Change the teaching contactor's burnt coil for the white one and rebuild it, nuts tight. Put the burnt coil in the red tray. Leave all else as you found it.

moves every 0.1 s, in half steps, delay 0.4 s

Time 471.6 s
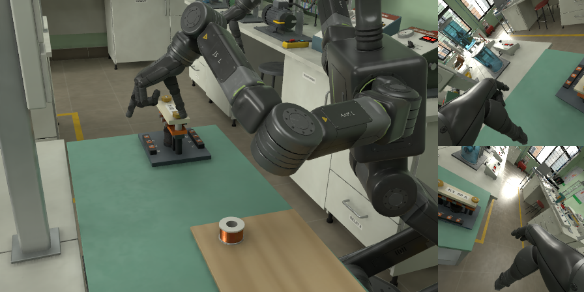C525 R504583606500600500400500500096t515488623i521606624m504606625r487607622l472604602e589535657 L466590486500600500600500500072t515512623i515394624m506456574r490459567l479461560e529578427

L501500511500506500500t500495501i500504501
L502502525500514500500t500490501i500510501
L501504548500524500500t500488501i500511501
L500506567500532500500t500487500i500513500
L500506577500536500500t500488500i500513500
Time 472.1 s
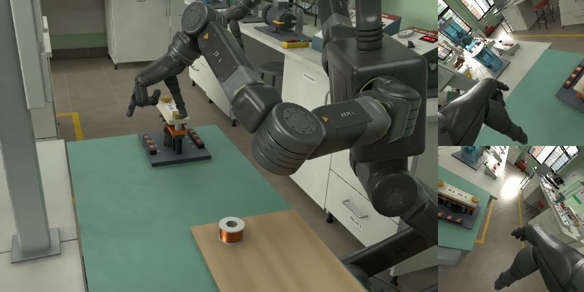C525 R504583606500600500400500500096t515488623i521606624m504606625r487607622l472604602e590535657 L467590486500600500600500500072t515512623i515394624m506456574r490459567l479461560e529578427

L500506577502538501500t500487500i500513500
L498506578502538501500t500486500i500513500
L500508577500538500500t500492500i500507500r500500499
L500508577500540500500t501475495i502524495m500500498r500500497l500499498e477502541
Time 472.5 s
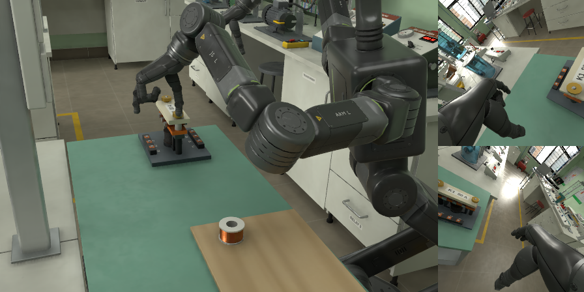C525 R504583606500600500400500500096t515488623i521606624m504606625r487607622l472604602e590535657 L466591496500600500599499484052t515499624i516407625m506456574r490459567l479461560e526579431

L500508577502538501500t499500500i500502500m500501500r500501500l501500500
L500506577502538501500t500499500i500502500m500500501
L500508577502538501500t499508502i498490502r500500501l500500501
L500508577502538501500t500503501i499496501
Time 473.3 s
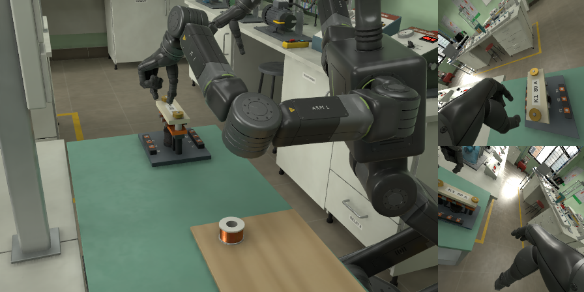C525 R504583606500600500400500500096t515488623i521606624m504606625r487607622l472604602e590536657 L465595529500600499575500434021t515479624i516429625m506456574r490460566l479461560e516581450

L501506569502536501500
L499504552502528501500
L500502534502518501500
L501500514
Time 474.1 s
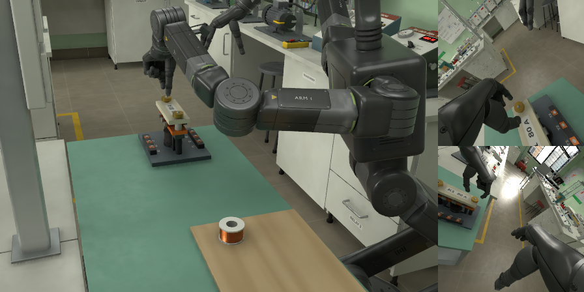C525 R504583606500600500400500500096t515488623i521606624m504606625r487607622l472604602e590535657 L464598558500600500535500406025t515481625i515426626m506456575r490460566l478461560e510582476

hold
hold
hold
hold
L503496497
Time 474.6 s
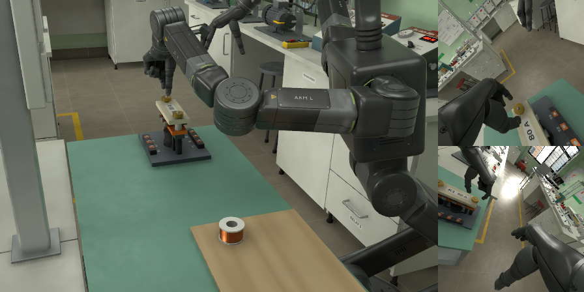C525 R504583606500600500400500500096t515488623i521606624m504606625r487607622l472604602e590535657 L464598558500600500534500406025t515481625i515426626m506456575r490460566l478461560e510582477

L502494494
hold
L503496497
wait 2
L503512500e501502496
L503528500500498500500t500495500i500503500
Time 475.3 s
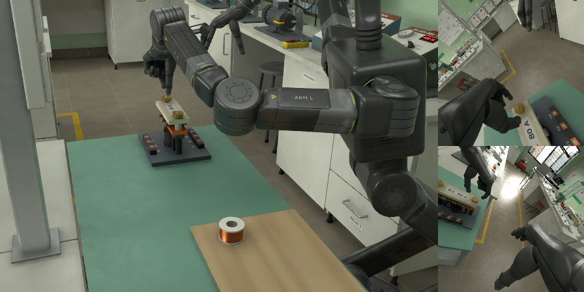C525 R504583606500600500400500500096t515488623i521606624m504606625r487607622l472604602e590535657 L464598558500600500534500406025t515481625i515426626m506456575r490460566l478461560e510582476

L504532498t500490500i500509500
L506526500t500487500i500512500
L503514500t500496499i500503499
Lt501492497i501509497m500500498r500500499l500500499
Lt502484494i503516494m500500497r500500497l501500497
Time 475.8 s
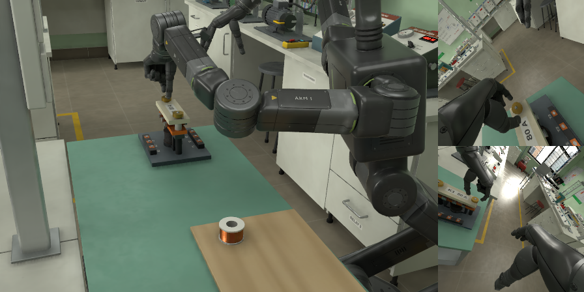C525 R504583606500600500400500500096t515488623i521606624m504606625r487607622l472604602e590535657 L465602558500600500535500406022t515479625i515427626m506456575r490460566l478461560e510582475

Lt502478493i503521493
Lm500500497r500500497
Lt500487497i501513497m500500497r500500497l501500498
Lt500489497i501511497m500500497l500500498
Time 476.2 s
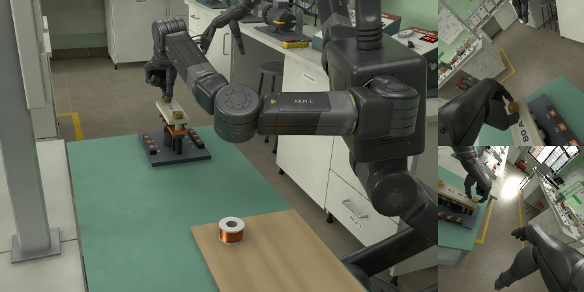C525 R504583606500600500400500500096t515488623i521606624m504606625r487607622l472604602e590535657 L465605558500600500535500406013t515472624i515433625m506456574r490460565l478461559e510585475

Lt501487496i502513496m500500497r500500497l500500498
Lt501484495i502516495m500500497r500500497l500500498
L501498496500482500500t501481494i503519494m500500497l500499498
L501498496500452500500t501480494i503520494m500500497r499499498l500499498
L501498496500430500500m500500497r499499498l500499498
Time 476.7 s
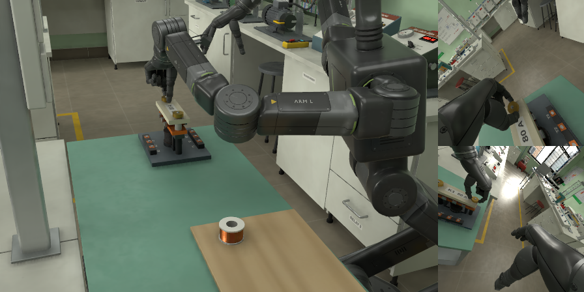C525 R504583606500600500400500500096t515488623i521606624m504606625r487607622l472604602e590535657 L465605558500600500535500406012t515471624i515433625m506456569r491460561l479461555e510585475

L501498496500424500500
L500498497499422502500t503481494m500499498r500499499l500499499
L501498498499422502500
L503498500500420500500t504485495i502517495r500498499l500499499e500472537
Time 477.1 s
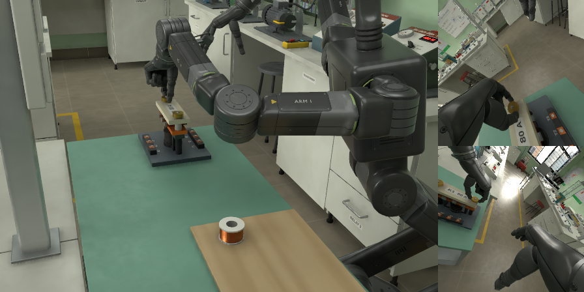C525 R504583606500600500400500500096t515488623i521606624m504606625r487607622l472604602e590535657 L465605558501600500554500416011t514470624i516433625m506456565r490459558l479460553e511584473

L503498500500422500500t503491498i500510498
L503498497500422500500t503494498i500507498
L504498498500422500500e506462561
L503498500500422500500e513434561
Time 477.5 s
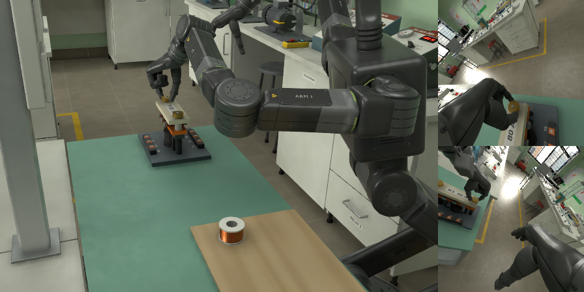C525 R504583606500600500400500500096t515488623i521606624m504606625r487607622l472604602e590535657 L465605558500600500588500452011t514470624i516434625m506455563r490459557l478459551e510581475

L503498500500422500500e522420567
L503496497500438500500e521440558
L503496497500470500500
L501498498500492500500t502492498
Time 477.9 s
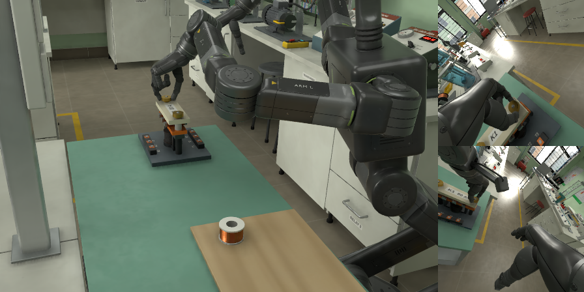C525 R504583606500600500400500500096t515488623i521606624m504606625r487607622l472604602e589535657 L465605558500600500600500506012t515471624i516433625m506455563r490457556l478458551e511575485

hold
hold
Lt501494499i500506499
L503500497t500498500i500502500
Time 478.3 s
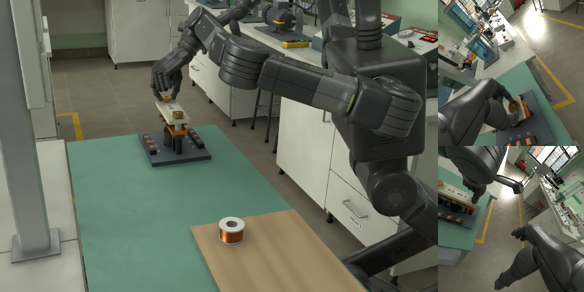C525 R504583607500600500400500500096t515488623i521606624m504606625r487607622l472604602e589535657 L465605558500600500589500546012t515471623i516433625m506455563r490457556l478458551e514563495

Lt500501500i500499500
L503500497500504500500t500501500
L501498498500530500500t500502500i500498500
L501498498500558500500t500503500i500498500
L503498497500574500500t500504500i500496500e491504431
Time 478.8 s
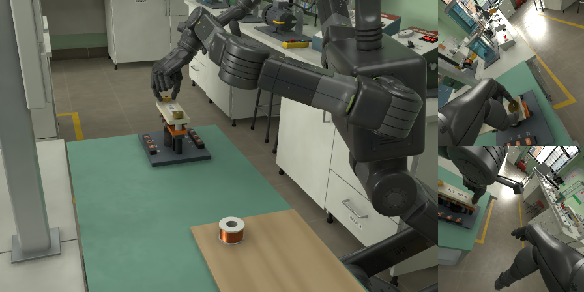C525 R504583606500600500400500500096t515488623i521606624m504606625r487607622l472604602e590535657 L465605558500600500588500547013t515472624i515433625m506455563r490457556l478458551e514564495

L505498494502572501500
L517494486502546501500t500504500m500501504r500500503l500501503
L530492478i500498500m500501506r500501504
L531492477t500503500m500500506r500501503l501502506
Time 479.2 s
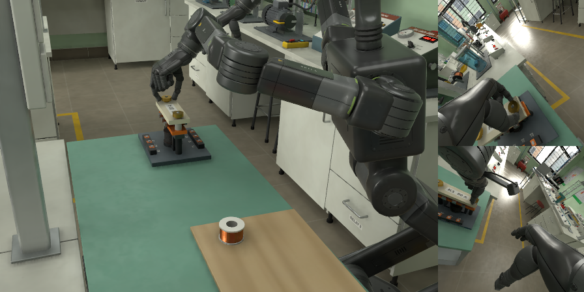C525 R504583606500600500400500500096t515488623i521606624m504606625r487607622l472604602e590535657 L465605558500600499598500521017t515475624i515430625m506455563r490457556l478458551e513564489

L527494481m500501505r500502504
L527496487i500505500r500502503
L531496492i501506500r500501503
L527498505m500500501
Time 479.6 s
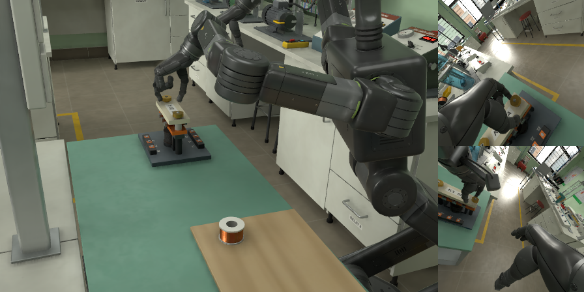C525 R504583606500600500400500500096t515488623i521606624m504606625r487607622l472604602e590535657 L469604555499600500600501494025t515479624i515422625m506456568r490458560l478459554e512565476

L521498518
L510498528i500499500m500500502r500500502l500500501
L502498528e501494530
L494498529500502500500i500496501e501496530
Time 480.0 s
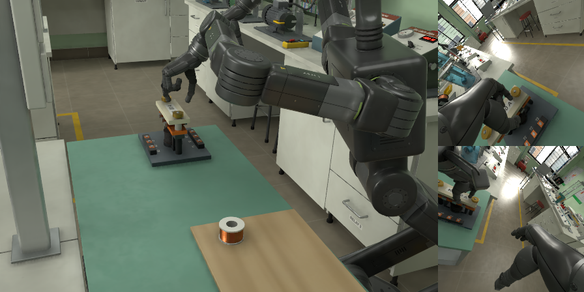C525 R504583606500600500400500500096t515488623i521606624m504606625r487607622l472604602e590535657 L474604553499600500600501494023t515480624i515428625m506457571r490460563l479460557e513565474

L487498524i500495501r500500501e500498527
L480500517i500493501e500502521
L475500510t500501501
L472498499i499491501
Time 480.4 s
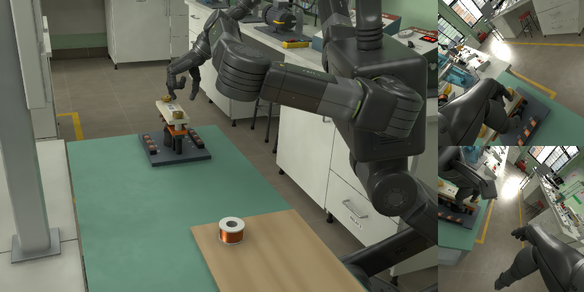C525 R504583606500600500400500500096t515488623i521606624m504606625r487607622l472604602e589535657 L475604559500600500600500494021t515480624i515430625m506457573r490460565l478460558e513564478

L472498489i499492500
L478498476i499494500
L491498468i499498500
L503498466i499502500
